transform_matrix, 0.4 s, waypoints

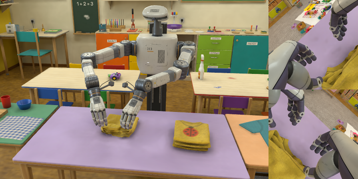R 732 -240 85, -1 16 -99, 94 34 5, 42, tips 15 18 125, 21 76 125, 4 75 125, -13 76 122, -28 78 109. L 746 -118 86, 0 -16 -99, -94 34 -6, 42, tips 15 -18 124, 21 -76 125, 4 -76 125, -13 -76 121, -28 -78 109. Camera 1933 89 752, -92 -13 -37, -13 99 -1
right matrix: -0.346 0.938 -0.006 0.732 0.925 0.342 0.162 -0.240 0.154 0.050 -0.987 0.085; gripper: 0.042; thumb: 0.015 0.018 0.125; index: 0.021 0.076 0.125; middle: 0.004 0.075 0.125; ring: -0.013 0.076 0.122; little: -0.028 0.078 0.109
left matrix: -0.350 -0.937 0.001 0.746 -0.925 0.345 -0.163 -0.118 0.152 -0.058 -0.987 0.086; gripper: 0.042; thumb: 0.015 -0.018 0.124; index: 0.021 -0.076 0.125; middle: 0.004 -0.076 0.125; ring: -0.013 -0.076 0.121; little: -0.028 -0.078 0.109

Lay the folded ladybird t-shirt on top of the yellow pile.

right matrix: -0.330 0.940 -0.088 0.717 0.921 0.341 0.189 -0.236 0.207 -0.019 -0.978 0.058; gripper: 0.056; thumb: 0.015 0.012 0.125; index: 0.021 0.081 0.125; middle: 0.004 0.082 0.125; ring: -0.013 0.082 0.122; little: -0.028 0.084 0.109
left matrix: -0.331 -0.939 -0.092 0.725 -0.921 0.343 -0.185 -0.123 0.205 0.024 -0.978 0.059; gripper: 0.056; thumb: 0.015 -0.012 0.124; index: 0.021 -0.082 0.125; middle: 0.004 -0.082 0.125; ring: -0.013 -0.083 0.121; little: -0.028 -0.085 0.109
